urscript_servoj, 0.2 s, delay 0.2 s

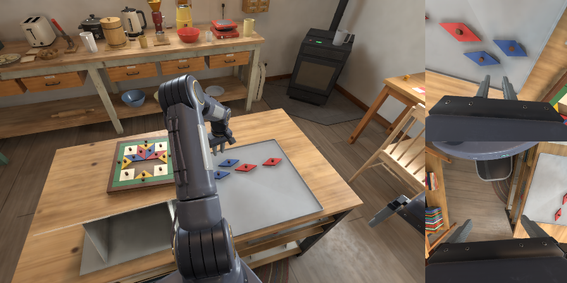R joints -45 24 -4 87 -13 83 45, 378 2 398, 0 0 -100, 0 100 0, 110. L joints 67 38 18 83 -32 48 55, 328 607 90, -1 0 -100, -100 -1 1, 27. Torso joints 587. Base. Head 62 46. Camera 10 72 802, 33 61 -72, 88 -47 0
servoj([-0.7927, 0.4168, -0.0741, 1.5234, -0.2326, 1.4418, 0.7790]) # right
rq_move(0) # right
servoj([1.1748, 0.6597, 0.3189, 1.4526, -0.5503, 0.8355, 0.9679]) # left
rq_move(193) # left
set_torso([0.587])
set_base([0.000, 0.000, 0.0000])
set_head([1.0774, 0.8020])

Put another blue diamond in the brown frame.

servoj([-0.7933, 0.4155, -0.0739, 1.5246, -0.2324, 1.4418, 0.7797]) # right
servoj([1.0559, 0.7443, 0.2825, 1.4306, -0.5921, 0.7998, 1.0533]) # left
set_base([0.000, 0.000, 0.0001])
